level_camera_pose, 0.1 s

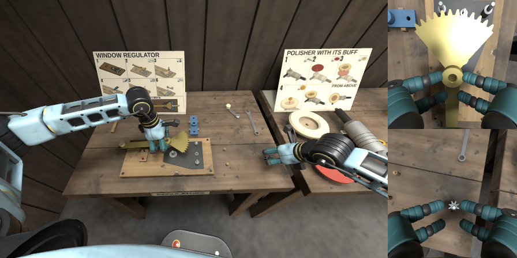R 308 511 292, -12 88 46, 97 0 26, 23, tips 19 -19 109, 19 20 109, -19 20 109, -19 -20 109. L -120 493 327, 15 99 2, 4 1 -100, 24, tips 19 20 107, 19 -20 109, -19 -15 108, -19 16 107. Base. Camera 1368, 0 77 63, 100 0 0
R577628323488588546597500526023t500500500i500500500m500500500r500500500 L470623332515599502504501400024t500500500i500500500m500500500r500500500 B500500500

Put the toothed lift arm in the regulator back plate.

L475627327517599502504501400010t500483486i500526474m500521478r500477478
